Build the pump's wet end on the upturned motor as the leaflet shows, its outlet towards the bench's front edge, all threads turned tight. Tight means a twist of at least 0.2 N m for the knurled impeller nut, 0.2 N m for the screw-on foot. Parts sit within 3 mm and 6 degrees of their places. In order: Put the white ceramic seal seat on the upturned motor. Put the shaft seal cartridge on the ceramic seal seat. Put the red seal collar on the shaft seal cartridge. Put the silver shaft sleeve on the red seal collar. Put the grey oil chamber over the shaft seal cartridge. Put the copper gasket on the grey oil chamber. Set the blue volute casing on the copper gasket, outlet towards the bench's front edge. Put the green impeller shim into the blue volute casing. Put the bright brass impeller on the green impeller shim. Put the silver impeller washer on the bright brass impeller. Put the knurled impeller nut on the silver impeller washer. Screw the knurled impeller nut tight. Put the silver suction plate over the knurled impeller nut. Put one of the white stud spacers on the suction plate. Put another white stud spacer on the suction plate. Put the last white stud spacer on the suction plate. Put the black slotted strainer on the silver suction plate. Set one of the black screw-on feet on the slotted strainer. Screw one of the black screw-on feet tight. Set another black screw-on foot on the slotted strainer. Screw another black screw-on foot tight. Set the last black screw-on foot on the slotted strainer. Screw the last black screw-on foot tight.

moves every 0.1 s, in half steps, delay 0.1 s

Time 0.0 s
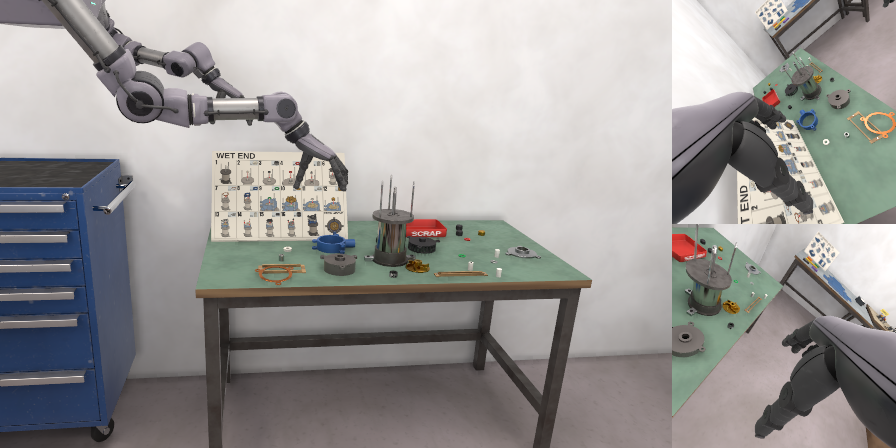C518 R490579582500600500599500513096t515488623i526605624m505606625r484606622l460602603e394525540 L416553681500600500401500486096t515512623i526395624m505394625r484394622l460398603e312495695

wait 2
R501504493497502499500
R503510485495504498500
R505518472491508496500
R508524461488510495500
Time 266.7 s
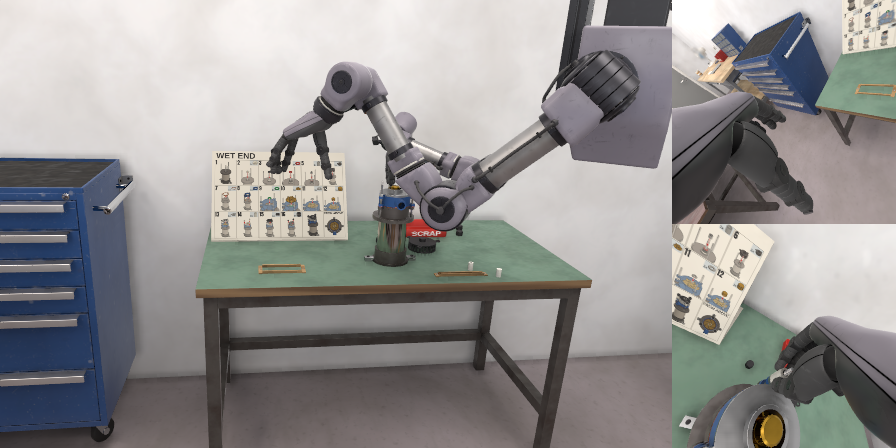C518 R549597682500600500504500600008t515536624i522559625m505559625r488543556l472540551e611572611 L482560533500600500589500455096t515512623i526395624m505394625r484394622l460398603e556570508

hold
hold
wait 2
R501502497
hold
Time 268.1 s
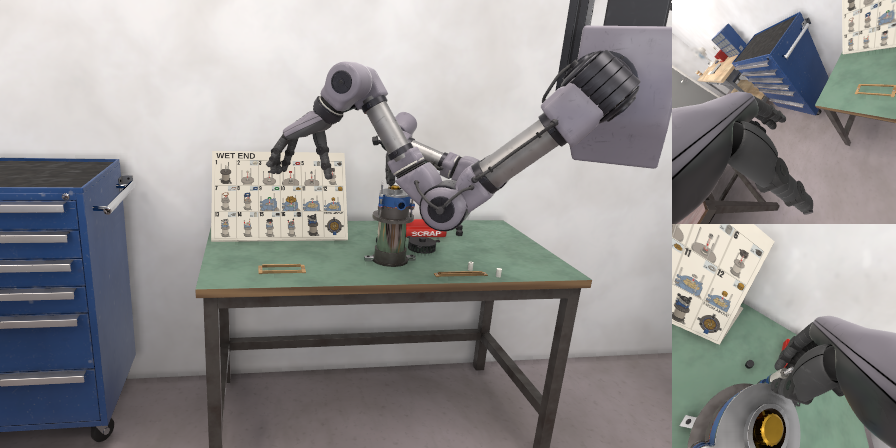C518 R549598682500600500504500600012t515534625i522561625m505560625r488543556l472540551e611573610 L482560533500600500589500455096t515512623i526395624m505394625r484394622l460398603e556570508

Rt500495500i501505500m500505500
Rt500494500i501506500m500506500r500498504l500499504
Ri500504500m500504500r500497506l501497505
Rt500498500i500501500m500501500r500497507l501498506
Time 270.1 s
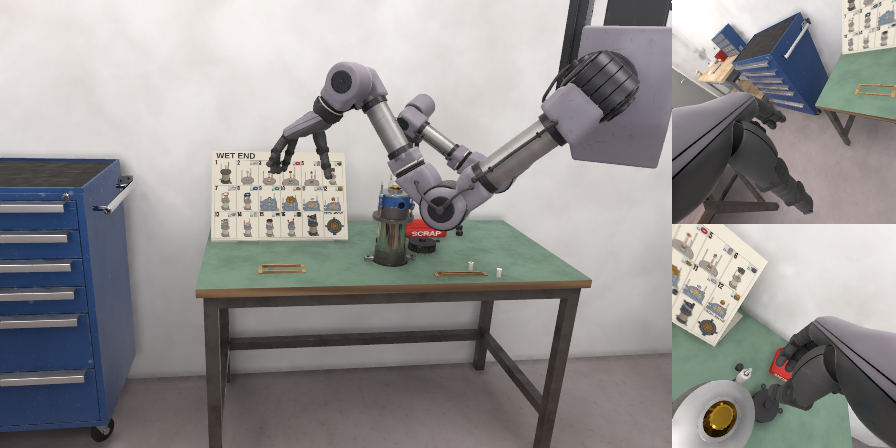C518 R560584683500600501487499599026t515526625i522567625m505568625r489540566l473538559e617575615 L482560533500600500589500455096t515512623i526395624m505394625r484394622l460398603e556570508

R570540491500462500500
R566552487497462499500
R563558482497462499500
R562564475500462500500
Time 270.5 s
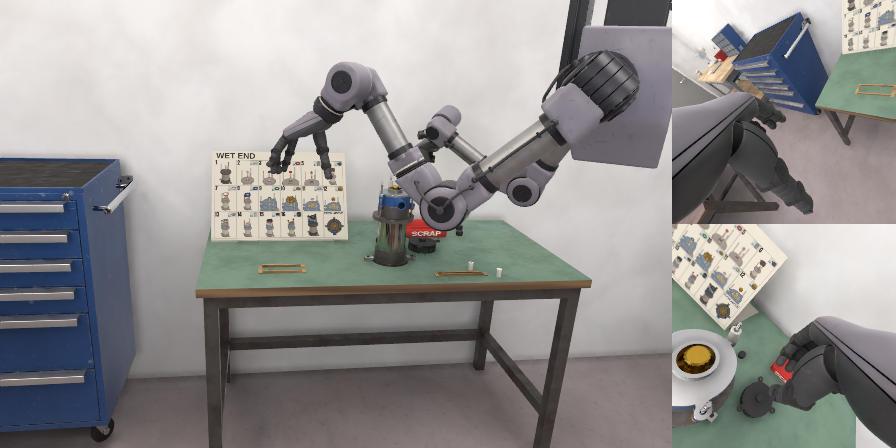C518 R574592681500600500461500592026t515526625i522567625m505568625r489540566l473538559e639584618 L482560533500600500589500455096t515512623i526395624m505394625r484394622l460398603e556570508

R562570471500464500500
R560572467498464501500
R560572465498462501500
R563574461498462501500
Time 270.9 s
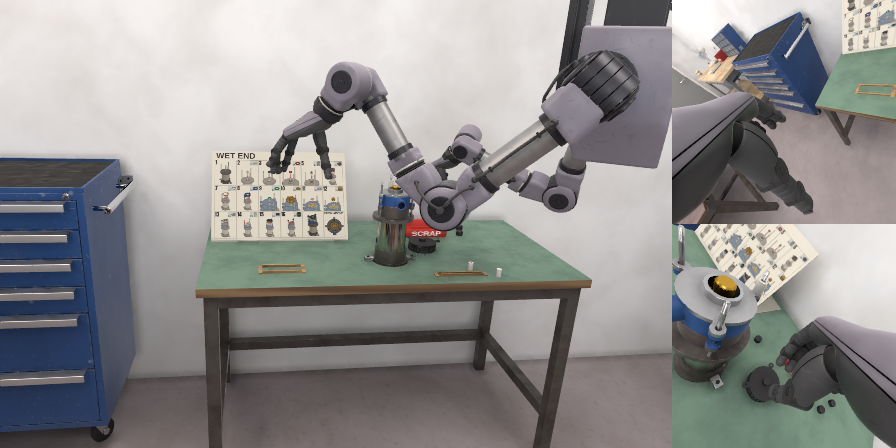C518 R588608674500600501435500576026t515526625i522567625m505568625r489540566l473538559e672587619 L482560533500600500589500455096t515512623i526395624m505394625r484394622l460398603e556570508

R564574458498462501500
R563574457498462501500
R565574456498462501500
R568572454498462501500
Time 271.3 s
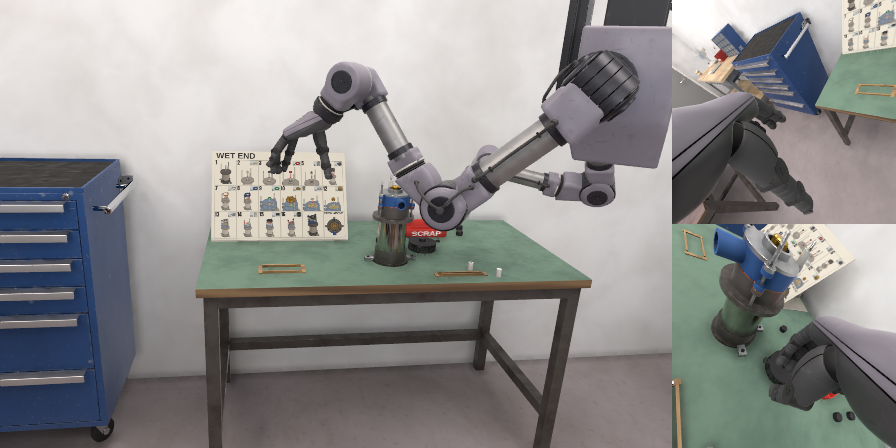C518 R600621667500600501419500558026t515526625i522567625m505568625r489540566l473538559e691582618 L482560533500600500589500455096t515512623i526395624m505394625r484394622l460398603e556570508

R568570454498462501500
R567570456501464502500
R566570457500464500500
R553562467498470501500
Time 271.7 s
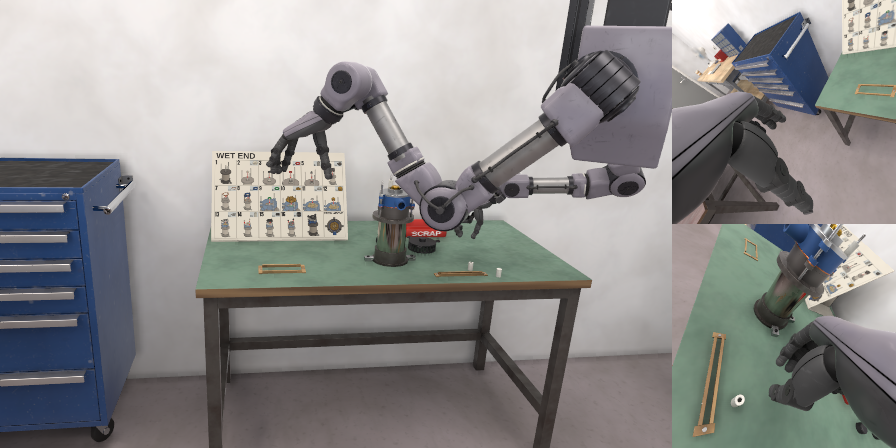C518 R613636657500600501406500535026t515526625i522567625m505568625r489540566l473538559e708574617 L482560533500600500589500455096t515512623i526395624m505394625r484394622l460398603e556570508

R536552478498476501500
R518532490
R504514495500496500500
R500502500
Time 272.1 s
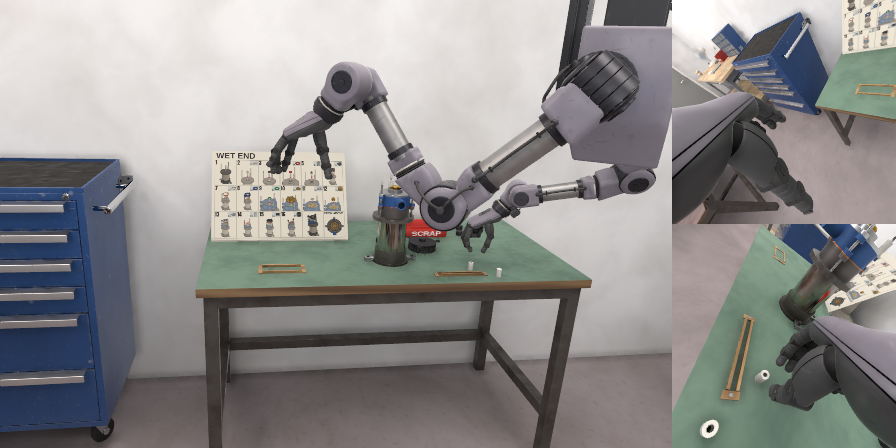C518 R620645653500600500402499521026t515526625i522567625m505568625r489540566l473538559e713571615 L482560533500600500589500455096t515512623i526395624m505394625r484394622l460398603e556570508

hold
R500502500
R491522496
R479542491
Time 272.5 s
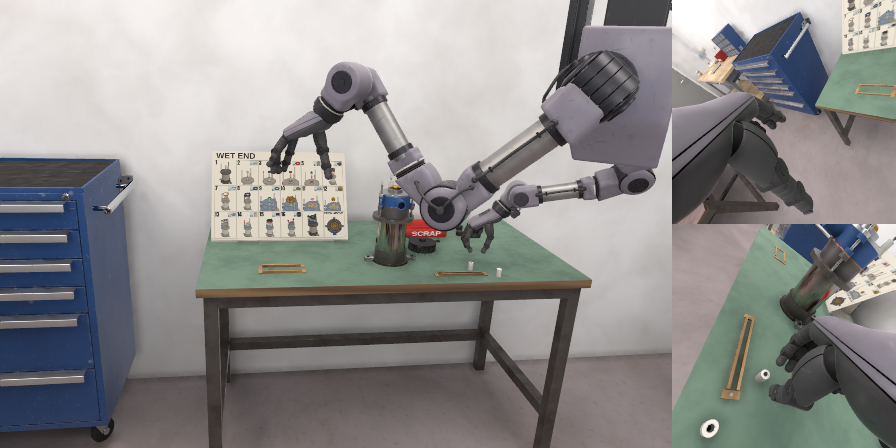C518 R620645653500600500402500521026t515526625i522567625m505568625r489540566l473538559e713571615 L482560533500600500589500455096t515512623i526395624m505394625r484394622l460398603e556570508

R478550489
R487544493
R497536499
R500526500
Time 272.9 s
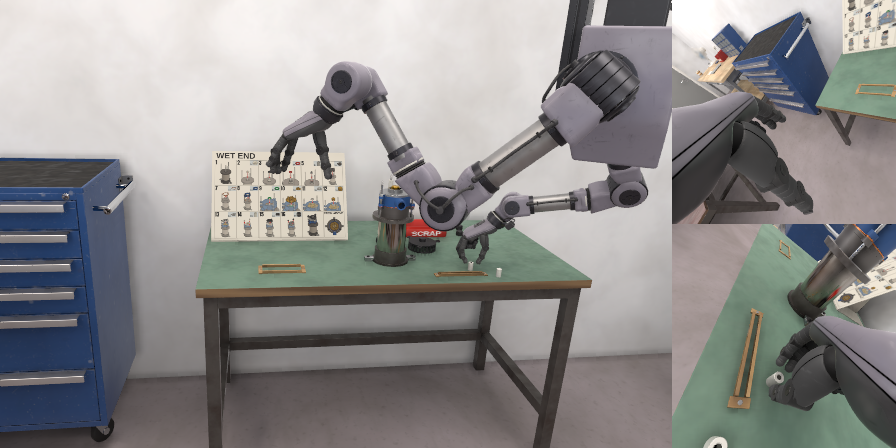C518 R616655651500600500402500521026t515526625i522567625m505568625r489540566l473538559e706579608 L482560533500600500589500455096t515512623i526395624m505394625r484394622l460398603e556570508

R500514500
hold
hold
hold
hold
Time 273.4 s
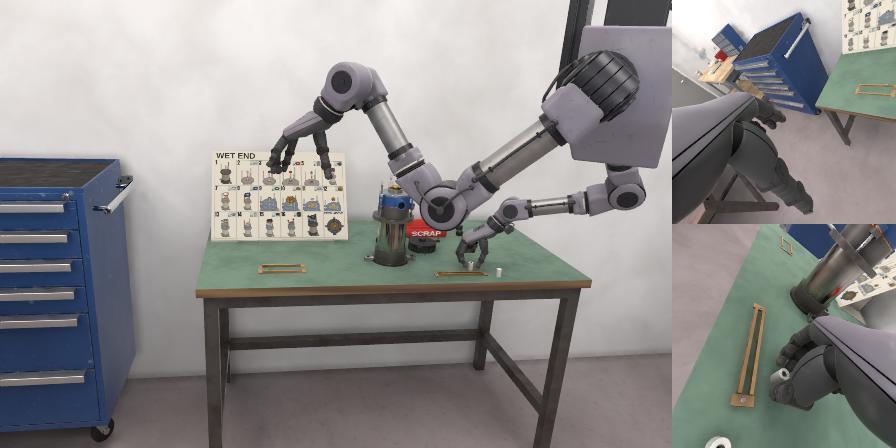C518 R616657651500600500402500521026t515526625i522567625m505568625r489540566l473538559e704580606 L482560533500600500589500455096t515512623i526395624m505394625r484394622l460398603e556570508

Rt500503500i500499500m500498500
Rt500506500i500496500m500495500
Rt500506500m500495500
Rt500505500i500496500m500495500
Rt500505500i500496500m500495500
Rt500505500i500496500m500495500
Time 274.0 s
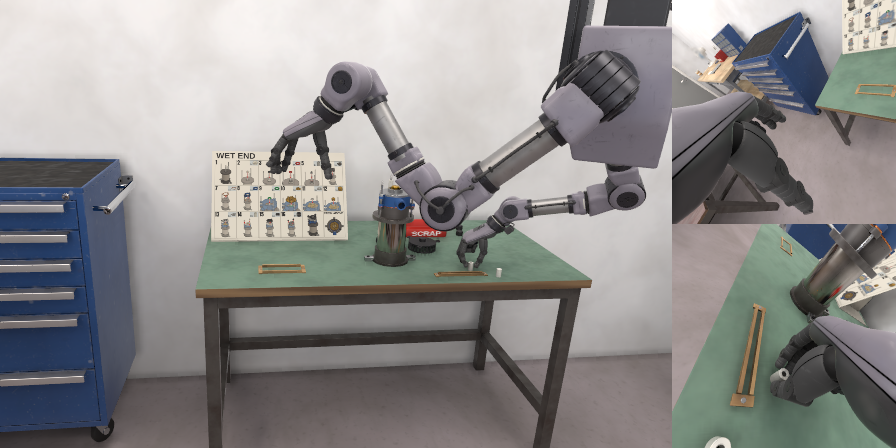C518 R617657651500600500402500521016t515532625i522563625m505562625r489540566l473538559e704580606 L482560533500600500589500455096t515512623i526395624m505394625r484394622l460398603e556570508

Rt500505500i500495500m500495500
Rt500500499i500495500m500500499
Rt500504499i500499500m500498499
Rt501509497i500498499m500496498r500500499l500500499
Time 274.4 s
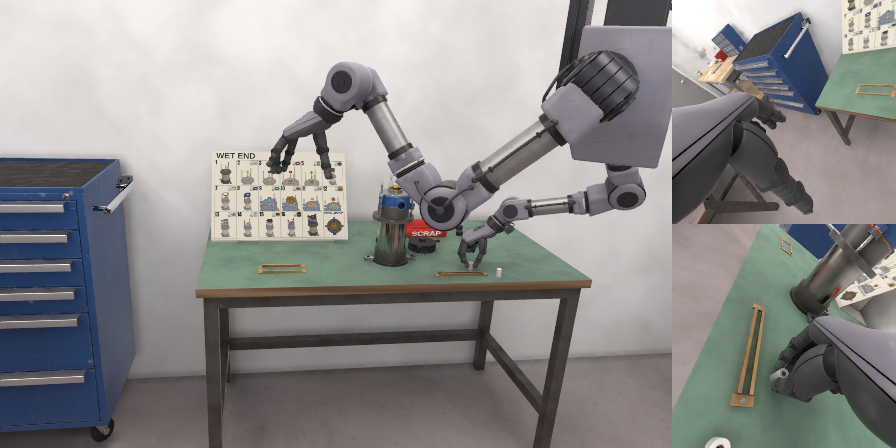C518 R616657652500600500402500521010t515534625i522559626m505559626r489540566l473538559e704580606 L482560533500600500589500455096t515512623i526395624m505394625r484394622l460398603e556570508

Rt501514496i500497498m500494498r500500497l500500497
Rt501510497m500495498
Rr500500497
Rr500500497l500500498
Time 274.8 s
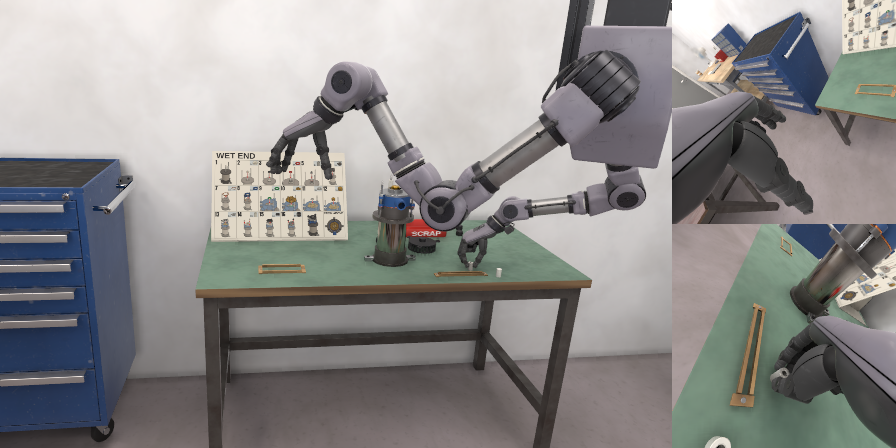C518 R617657651500600500402500521009t515536624i522560625m505559626r489540564l473538557e704580606 L482560533500600500589500455096t515512623i526395624m505394625r484394622l460398603e556570508

Rl500500498
Rt501509497m500494498r500500497l500500498
Rr500501497l500501498
Rt501510497l500501498
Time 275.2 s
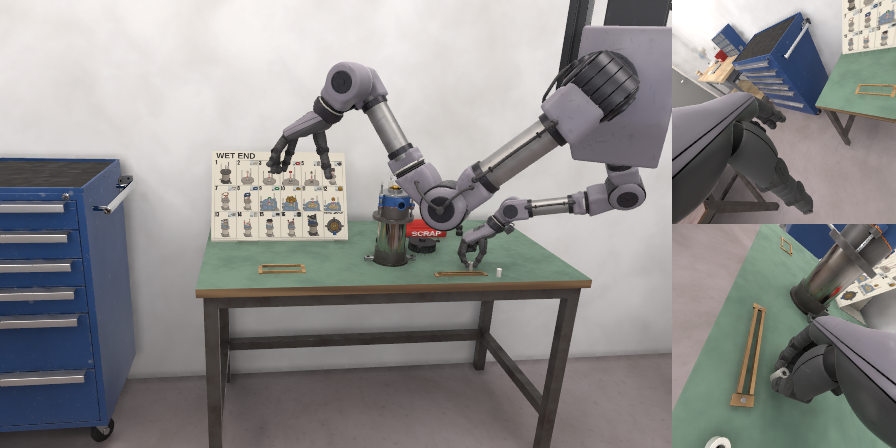C518 R617657651500600500402500521009t515536624i522560625m505559626r489540561l473538554e704580606 L482560533500600500589500455096t515512623i526395624m505394625r484394622l460398603e556570508

R500490500r500501497l500501498
R500478500i500495499m500494497l500501498
R498460501r500501498
R496444500500498500500t501511497l500501499
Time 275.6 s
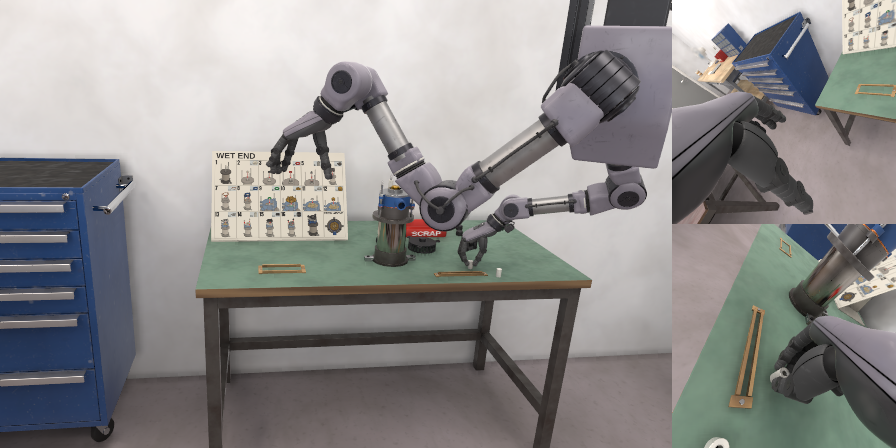C518 R616655651500600500402500521009t515536624i522560625m505559626r488541557l473539552e705580607 L482560533500600500589500455096t515512623i526395624m505394625r484394622l460398603e556570508

R479424500500494500500
R462408500500488500500r500501500
R446402502500486500500i500495498
R442404502500484500500t501512496
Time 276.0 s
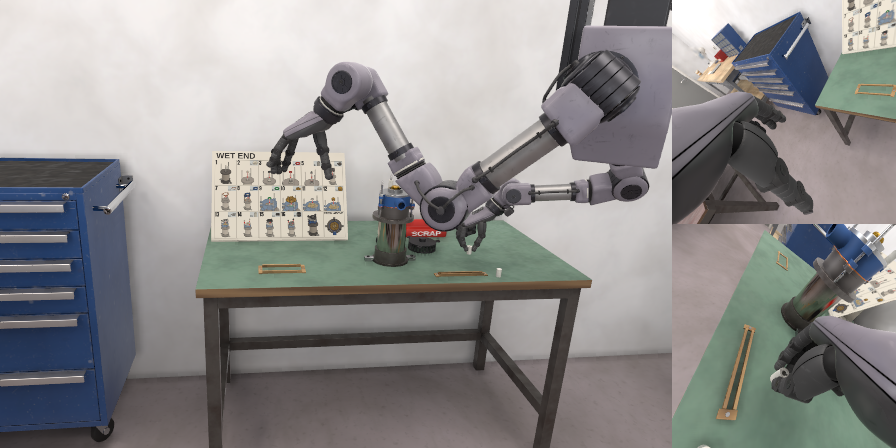C518 R613640651500600500402499517008t515536625i522560625m505559625r488542556l472540551e708575614 L482560533500600500589500455096t515512623i526395624m505394625r484394622l460398603e556570508

R438406500497484499500
R436408500497486499500
R435406501500486500500
R435404501500488500500
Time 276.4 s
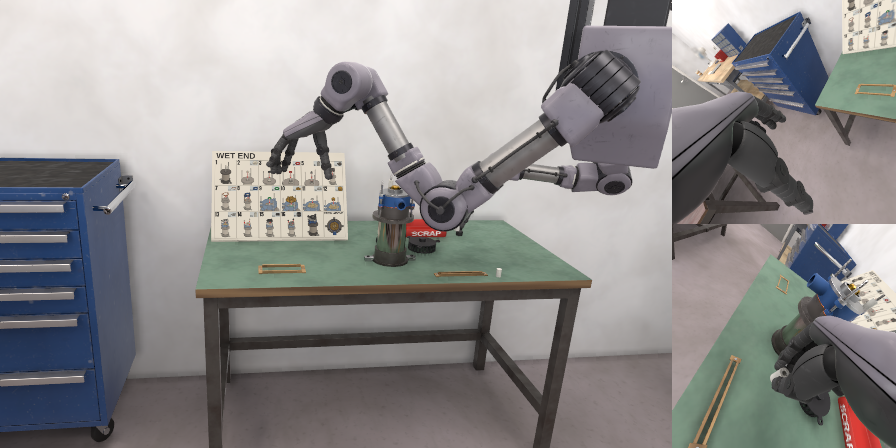C518 R600621651500600500400500507008t515536624i522560625m505559625r488543556l472540551e701574624 L482560533500600500589500455096t515512623i526395624m505394625r484394622l460398603e556570508

R437408502500492500500
R435408506500494500500
R430410506
R427412508500500500500
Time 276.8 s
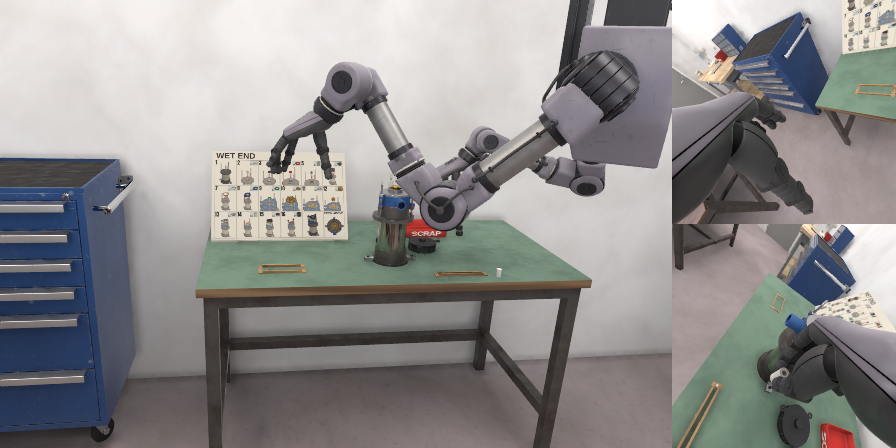C518 R587602652500600500400500500008t515536624i522560625m505559625r488543556l472540551e685578630 L482560533500600500589500455096t515512623i526395624m505394625r484394622l460398603e556570508

R423422510500506500500
R415430512500510500500
R403444514500514500500
R394460515500518500500
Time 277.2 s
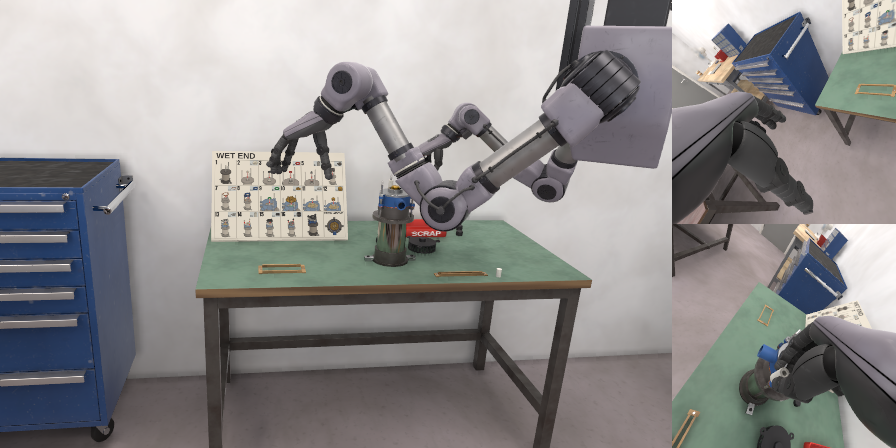C518 R569584654499600500400499504008t515536624i522560625m505559625r488543556l472540551e648583625 L482560533500600500589500455096t515512623i526395624m505394625r484394622l460398603e556570508

R390484515500520500500
R394502515502518499500
R409516513502516499500
R432518510503512501500
